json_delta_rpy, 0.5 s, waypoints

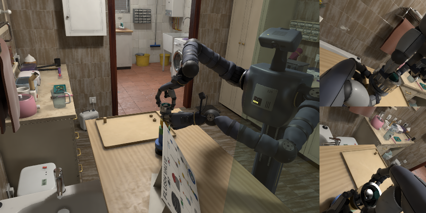R 597 -211 258, 0 -1 -100, 34 -94 1, 51, tips 15 12 124, 24 78 125, 7 77 125, -10 43 56, -21 41 51. L 594 -201 208, -5 -95 -31, -100 5 0, 14, tips 15 -28 123, 15 -71 125, 6 -45 63, -10 -42 56, -22 -41 51. Base. Camera 1275 635 727, -55 -73 -40, -81 59 4

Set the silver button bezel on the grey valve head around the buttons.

{"right": {"position": {"x": -0.9, "y": 2.0, "z": -0.2}, "rotation": {"roll": 0.0, "pitch": 0.7, "yaw": -6.1}, "grip": 0.67, "thumb": {"thumb_x": -0.1, "thumb_y": -7.4, "thumb_z": 0.0}, "index": {"index_x": -0.5, "index_y": 8.6, "index_z": 0.1}, "middle": {"middle_x": 0.1, "middle_y": 8.9, "middle_z": 0.2}, "ring": {"ring_x": 0.0, "ring_y": -1.0, "ring_z": 1.0}, "little": {"little_x": 0.0, "little_y": -1.0, "little_z": 1.0}}, "left": {"position": {"x": 0.2, "y": -2.0, "z": -0.1}, "grip": 0.01, "thumb": {"thumb_x": 5.7, "thumb_y": -40.4, "thumb_z": -19.7}, "index": {"index_x": 8.3, "index_y": 46.4, "index_z": -23.0}, "middle": {"middle_x": 0.0, "middle_y": 0.0, "middle_z": -0.1}, "ring": {"ring_x": -0.4, "ring_y": 0.3, "ring_z": 0.4}, "little": {"little_x": 0.3, "little_y": 0.1, "little_z": -0.3}}, "base": {"forward": 0.0, "left": -0.1, "turn_left": 0.0}}
